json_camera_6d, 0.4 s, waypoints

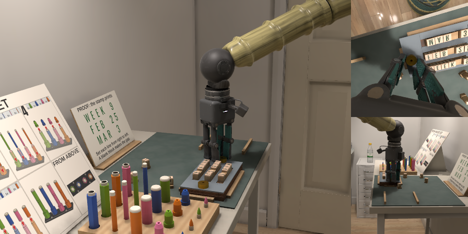R 111 94 1149, 3 96 27, -79 19 -59, 29. Camera 1236, -3 -96 -27
{"arm": {"position": [0.111, 0.094, 1.149], "rotation": [0.614, 0.194, -0.765, -0.788, 0.189, -0.585], "gripper": 0.029}}

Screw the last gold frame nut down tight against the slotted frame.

{"arm": {"position": [0.108, 0.094, 1.145], "rotation": [0.818, 0.133, -0.559, -0.574, 0.237, -0.784], "gripper": 0.019}}
